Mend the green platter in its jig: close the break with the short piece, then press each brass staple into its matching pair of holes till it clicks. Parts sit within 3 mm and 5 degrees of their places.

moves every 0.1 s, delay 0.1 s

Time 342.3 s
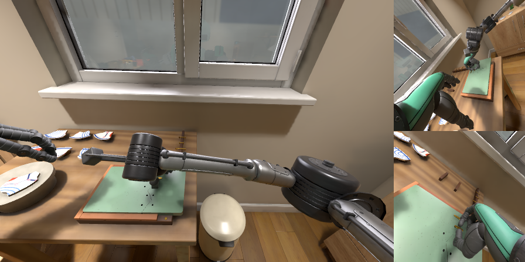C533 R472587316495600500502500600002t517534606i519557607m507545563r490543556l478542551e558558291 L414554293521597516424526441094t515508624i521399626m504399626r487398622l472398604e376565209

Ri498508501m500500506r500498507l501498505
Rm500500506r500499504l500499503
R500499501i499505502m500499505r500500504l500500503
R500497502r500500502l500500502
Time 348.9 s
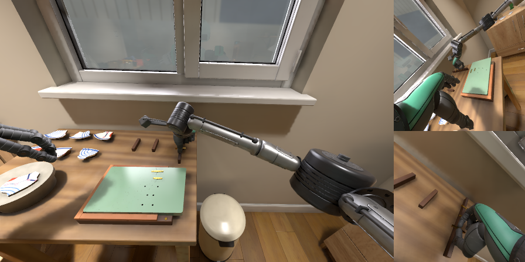C533 R486589354499600500502501600000t517537606i519553608m507543565r490541558l479540552e562554291 L414554293521597516424526441094t515508624i521399626m504399626r487398622l472398604e376565208

R490482466500501509500e512500498
R487487455500501511500e513507496
R485492449500500508500m500501499r500502499l500501499e507509497
R484494449500500504500e497506499
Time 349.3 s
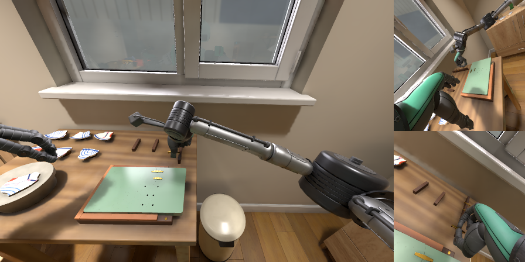C533 R481582338486599501503500600000t517536607i519553608m507544563r490542556l479541551e567554291 L414554293521597516424526441094t515508624i521399626m504399626r487398622l472398604e376565209

R482498448499500498500e485503502
R481500450499500493500e474499504
R484501458499500492500e472498503
R488502468499500493500e478493503
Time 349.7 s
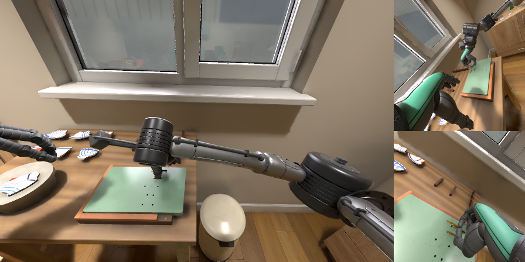C533 R473581317490599501503500600000t517536607i519553608m507545562r490543556l478542551e562555291 L414554293521597516424526441094t515508624i521399626m504399626r487398622l472398604e376565209

R493505481e488490503
R497507491500500498500e496493502
R499507497e499498501
R500505499
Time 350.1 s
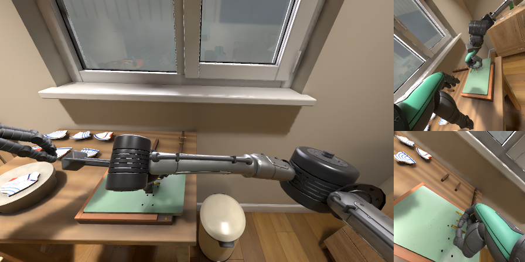C533 R471584310495600500503500600000t517536607i519553608m507545562r490543556l478542551e556553292 L414554293521597516424526441094t515508624i521399626m504399626r487398622l472398604e376565209

R500504500
R500504500
R500504500
R500504500
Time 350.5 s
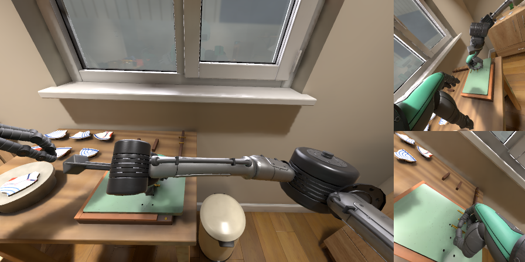C533 R471586310495600500503500600000t517536607i519553608m507545562r490543556l478542551e556553292 L414553293521597516424526441094t515508624i521399626m504399626r487398622l472398604e376565209

hold
hold
hold
hold
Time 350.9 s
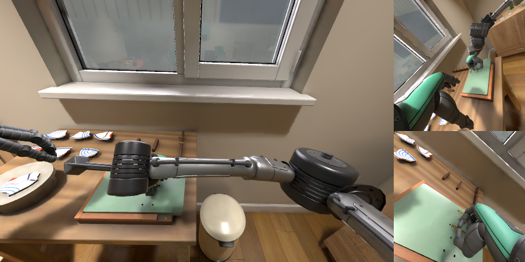C533 R471586310495600500503500600000t517536606i519553608m507545562r490543556l478542551e556553292 L414554293521597516424526441094t515508624i521399626m504399626r487398622l472398604e376565209

hold
R499502501e500496501
R498501503e500492502
Re500491502
R497501502
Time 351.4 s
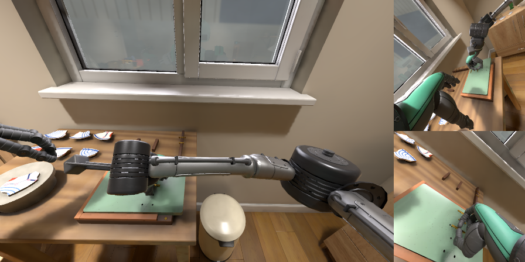C533 R470586310495600500503500600000t517536606i519553608m507545562r490543556l478542551e556552292 L414554293521597516424526441094t515508624i521399626m504399626r487398622l472398604e376565209

hold
R498502500i501495496e499497500
hold
hold
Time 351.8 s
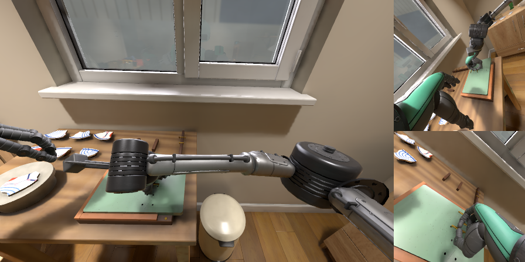C533 R470586311495600500503500600000t517536606i519553608m507545562r490543556l478542551e556550293 L414554293521597516424526441094t515508624i521399626m504399626r487398622l472398604e376565209

R500501500
R500501500
R500502500
hold
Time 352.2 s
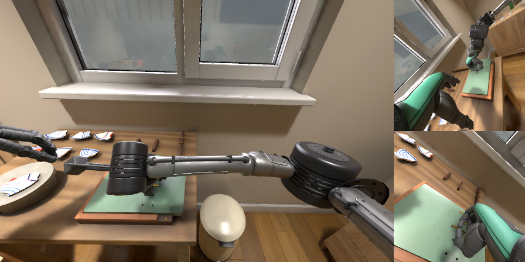C533 R469587311495600500503500600000t517536607i519553608m507545562r490543556l478542551e556550293 L414554293521597516424526441094t515508624i521399626m504399626r487398622l472398604e376565209

R500501500
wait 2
Rt500502499i500497498
Rt500500501i500499500
Rt500499500i500501500
Rt500498500i500502500
Rt500497500i500503500
Rt500496500i499504500
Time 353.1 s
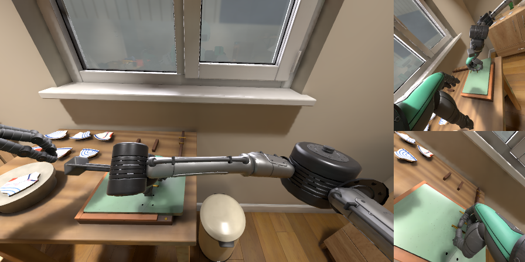C533 R469587311495600500503500600000t517535606i519553607m507545562r490543556l478542551e556550293 L414554293521597516424526441094t515508624i521399626m504399626r487398622l472398604e376565209

Rt500495501i498510501m500499504r500498504l500498503
Rt500498500i498511501m500498507r500499504l500499503
Ri499509501m500498507r500498507l501498506
Ri499507501m499500506l500499504
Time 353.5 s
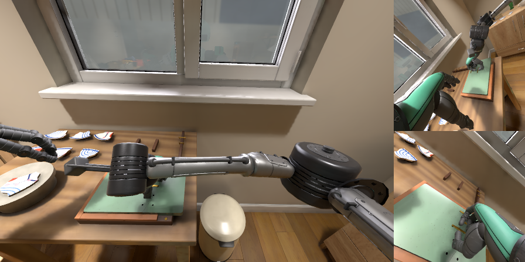C533 R469587311495600500503500600007t517531607i518561607m507544566r490542559l478541553e556550293 L414554293521597516424526441094t515508624i521399626m504399626r487398622l472398604e377565209

R500499501m499500505r500500503l500500503
R500497502r500500502l500500502
R500495504504500500500i499502501m500500502r500500502
R499494508511501500500
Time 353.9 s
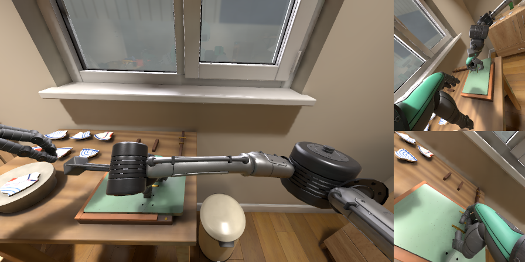C533 R469587311495600500503500600008t517531606i518565607m506543573r490541564l478540558e556550293 L414554293521597516424526441094t515508624i521399626m504399626r487398622l472398604e377565209

R499497507512500500500i500497500r500500501l501500501
R499501503507500500500i500496500
R500505501
R500507500i500498500l500499501
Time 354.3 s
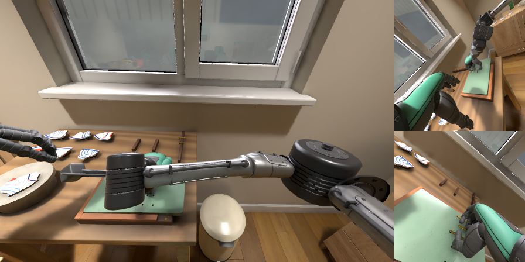C533 R469586314496599513504487599008t517531606i517565608m506543574r490541565l479540559e555549293 L414554293521597516424526441094t515508624i521399626m504399626r487398622l472398604e377565209

R500508500t500501500
R501509501
R501508502t501500501
R501507502t501499502
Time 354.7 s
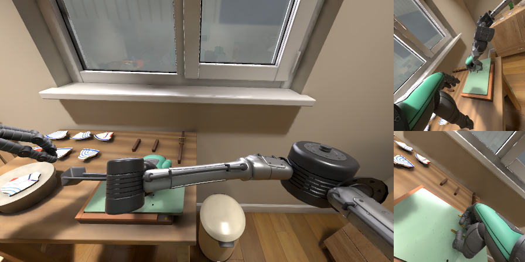C533 R469587314495599514504486599006t517532604i518563608m506543574r490541566l479539560e555550293 L414554293521597516424526441094t515508624i521399626m504399626r487398622l472398604e376565209

Rt501499503
Rt501498504
hold
Rt501497505
Rt502497506
R502503506t502496506
R505495512498500501500t502495506
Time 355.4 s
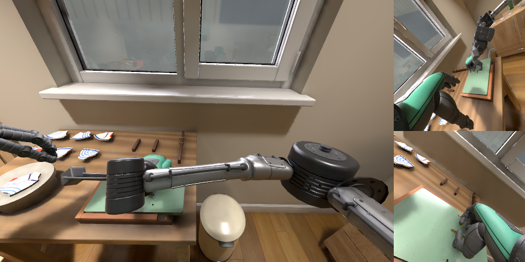C533 R469587314495599514504486599006t517533605i518563608m506543574r490541566l479539560e555550293 L414554293521597516424526441094t515508624i521399626m504399626r487398622l472398604e376565209

R509490523496500503500e517493501
R515489537494499506500t500499501e526494499
R519489544493498507500t499502497e528497497
R520493546493499506500e523499497
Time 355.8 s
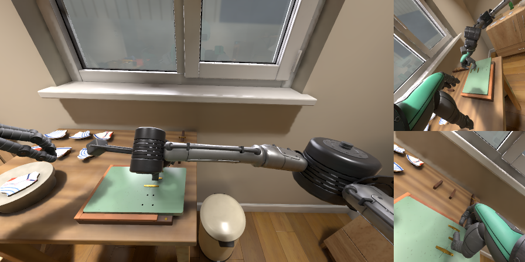C533 R474583325489599507503494600010t519528610i518563608m506543574r490541566l479539560e561548293 L414554293521597516424526441094t515508624i521399626m504399626r487398622l472398604e377565208

R518497546495499502500t499502497e513497498
R517501547498499497500e503495500
R517503546500500494500t500501499
R517506545500500492500
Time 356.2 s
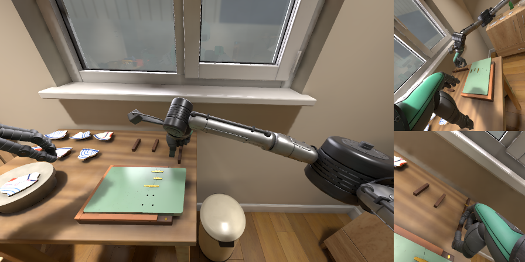C533 R482582345489599500502500600008t517531606i518563608m506543574r490541566l479539560e567546292 L414554293521597516424526441094t515508624i521399626m504399626r487398622l472398604e376565209

R515506540500500493500
R511507531501500494500
R507507520501500496500
R503507509
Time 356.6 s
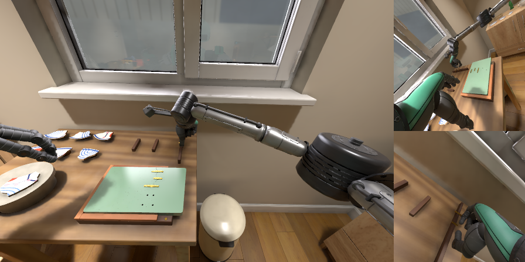C533 R488585360499600499502501600007t518531606i518563608m506543574r490541566l479539560e563545293 L414554293521597516424526441094t515508624i521399626m504399626r487398622l472398604e376565209

R501506502
hold
hold
hold
hold
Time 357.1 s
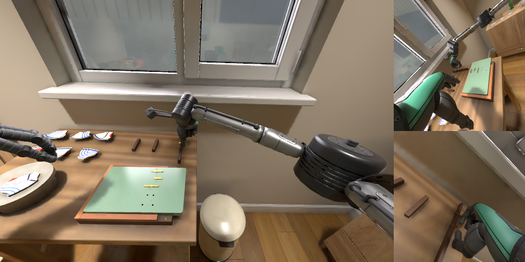C533 R488587362499600500502500600007t518531606i518563608m506543574r490541566l479539560e562546293 L414554293521597516424526441094t515508624i521399626m504399626r487398622l472398604e376565209

hold
R496504504
R493509507
R494511505
R498510502
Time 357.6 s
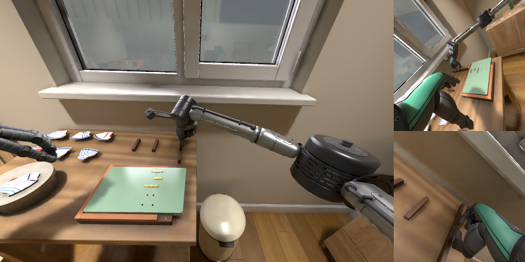C533 R487589363499600499502501600007t518531606i518563608m506543574r490541566l479539560e559546293 L414554293521597516424526441094t515508624i521399626m504399626r487398622l472398604e376565209

R500507500
hold
hold
Rt500502500i500498500
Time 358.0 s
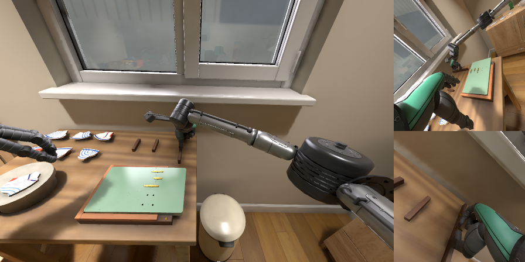C533 R486591364499600500502500600007t518531606i518563608m506543574r490541566l479539560e559548293 L414554293521597516424526441094t515508624i521399626m504399626r487398622l472398604e376565209

Rt500504500i501496500
Rt500504500
Rt500503500i501496500
Rt500502500i500496501
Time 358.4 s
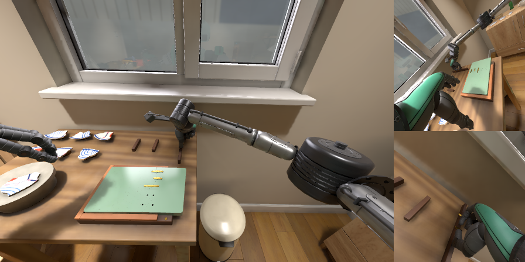C533 R486591364499600500502500600002t518534606i519560607m506543574r490541566l479539560e559548293 L414554293521597516424526441094t515508624i521399626m504399626r487398622l472398604e376565209

Ri500496501
Rt500502500i500496501
Rt500502500i500496501
Rt500503500i500496500
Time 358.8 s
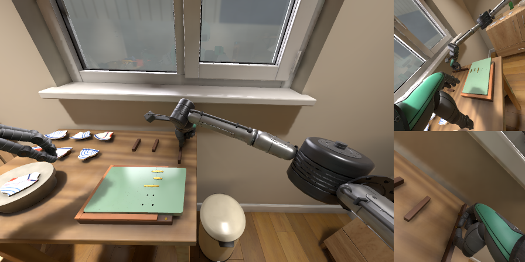C533 R486591364499600500502500600000t518537606i519556607m506543574r490541566l479539560e559548293 L414554293521597516424526441094t515508624i521399626m504399626r487398622l472398604e376565209

Rt499500500i500500501
Rt500501499i500499499l500500499
Rt501503498i501497498m500500497r500500497l501500498
Rl501500497
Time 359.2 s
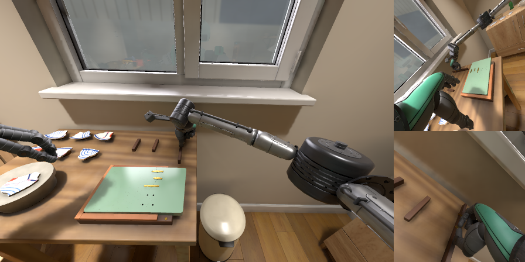C533 R486591364499600500502500600000t517538606i519555607m506543574r490541566l479539560e559548293 L414554293521597516424526441094t515508624i521399626m504399626r487398622l472398604e376565209

Rm500500497r500500497
Rt500503499m500500497r500500497l500500497
Rm500500497r500500497
Rm500500497l500501498
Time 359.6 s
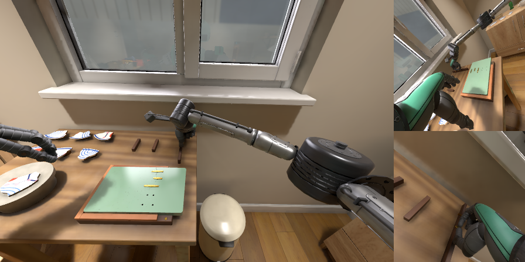C533 R486591364499600500502500600000t518538606i519555607m506543570r490540562l479539556e559548293 L414554293521597516424526441094t515508624i521399626m504399626r487398622l472398604e376565209

R500502499
R500498499m500501498r500501498l500501499e500495501
R500494498
R499486492500501502500
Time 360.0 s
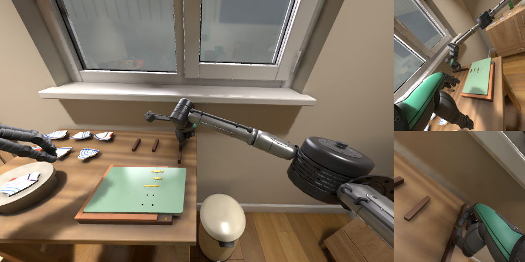C533 R486591364499600500502500600000t518538606i519554607m506544567r490541560l479540554e559547293 L414554293521597516424526441094t515508624i521399626m504399626r487398622l472398604e376565209

R497481483500501504500t500504498i500495498m500500498r499501499l500501498
R495483470500500507500
R492489459500500510500m500501498r500501498
R492492454500501511500e524507495
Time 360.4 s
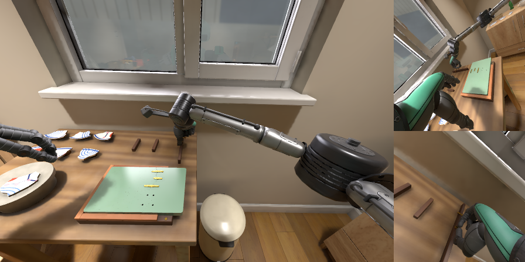C533 R485584357493600500502500600000t517538606i519554608m506544565r490542558l478541552e564546293 L414554293521597516424526441094t515508624i521399626m504399626r487398622l472398604e377565209

R491493453500501511500e520506495
R490494453499500508500m500500499r500501499l500501499e513506496
R489496453499500504500e504504498
R489499453499500498500e493501502
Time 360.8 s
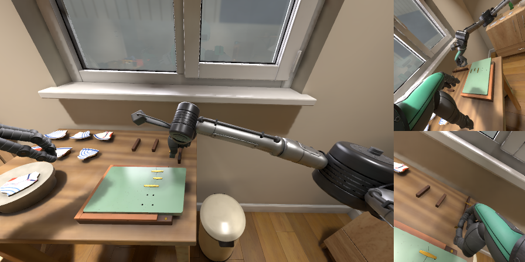C533 R480581337478598501503500600000t517537606i519554608m506545564r490543557l478541552e572549291 L414554293521597516424526441094t515508624i521399626m504399626r487398622l472398604e376565209

R488500452499500493500e482498505
R487501453499500491500e475496506
R487501454499500490500e471495505
R489501461499500491500e473495504
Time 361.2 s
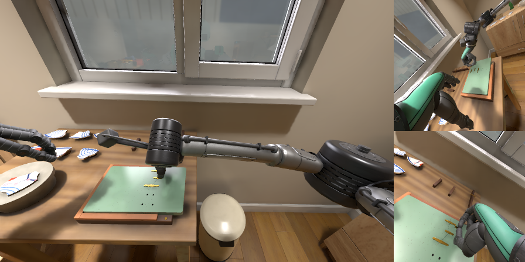C534 R475581317485599501504500600000t517537606i519554608m506545563r490543556l478542551e566548292 L414553293521597516424526441094t515508624i521399626m504399626r487398622l472398604e376565209

R492502471500499493500e479492503
R496505483e489491502
R498507493499500498500e496493501
R500507498e499497500
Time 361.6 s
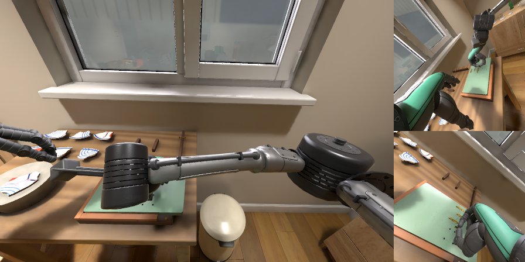C533 R472582304495600501503499600000t517537606i519554608m506545563r490543556l478542551e558545293 L414554293521597516424526441094t515508624i521399626m504399626r487398622l472398604e377565209

R500505500
R500504500
R500504500
R500504500
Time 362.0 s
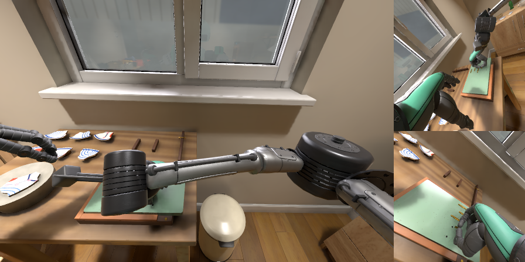C533 R472585304495600500504500600000t517537606i519554608m506545563r490543556l478542551e557545293 L414554293521597516424526441094t515508624i521399626m504399626r487398622l472398604e376565209

R500504500
hold
hold
hold
